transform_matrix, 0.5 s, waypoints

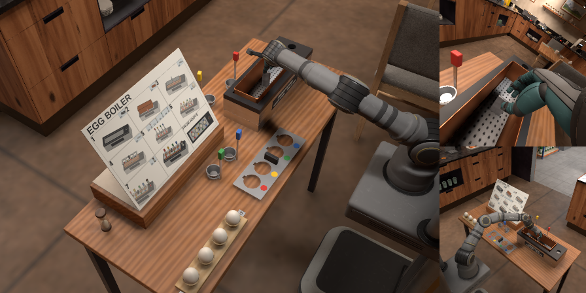R 640 -167 151, 29 -3 -96, 5 -100 5, 21, tips 12 23 104, 18 56 105, 3 56 105. Base. Camera 108 962 1180, 35 -54 -77, -84 -54 -1
matrix: 0.956 0.049 0.291 0.640 0.061 -0.998 -0.032 -0.167 0.289 0.048 -0.956 0.151; gripper: 0.021; thumb: 0.012 0.023 0.104; index: 0.018 0.056 0.105; middle: 0.003 0.056 0.105
base: 0.000 0.000 0.000

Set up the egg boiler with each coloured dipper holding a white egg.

matrix: 0.947 0.016 0.322 0.577 0.026 -0.999 -0.026 -0.071 0.321 0.033 -0.946 0.168; gripper: 0.027; thumb: 0.013 0.019 0.105; index: 0.018 0.059 0.105; middle: 0.003 0.060 0.106
